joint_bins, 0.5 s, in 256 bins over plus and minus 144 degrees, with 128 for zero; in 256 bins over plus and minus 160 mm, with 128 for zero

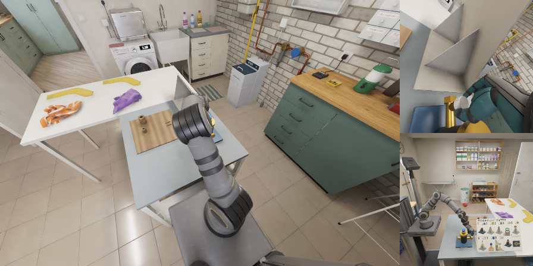R joints -19 37 -42 97 15 23 17, 558 -166 109, -3 0 -100, 76 -65 -2, 14, tips 11 21 104, 13 58 105, 5 36 60. Torso joints 576. Base. Head -26 50. Camera 9 125 694, 58 -28 -77, -44 -90 0

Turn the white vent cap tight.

118 138 116 122 129 139 150 0 129 141 123 130 115 123 128 128 125 128 128 128 128 128 128
